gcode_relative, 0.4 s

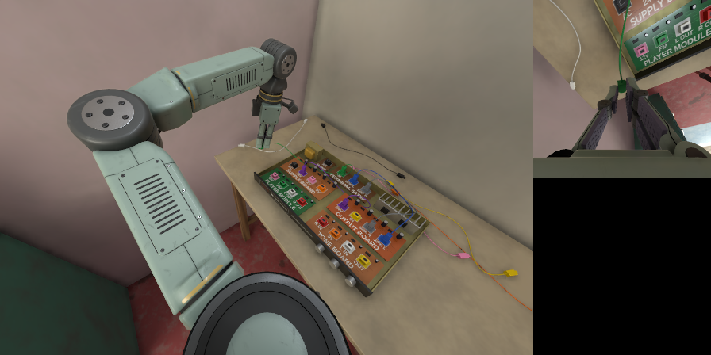R 749 15 151, 1 16 -99, -99 -13 -3, 12. Base. Camera 234 0 547, 67 0 -75, 0 -100 0

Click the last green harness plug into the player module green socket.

G91 G1 X-48.0 Y-30.1 Z-1.2 A-36.0 B-6.0 C13.8 S0.0
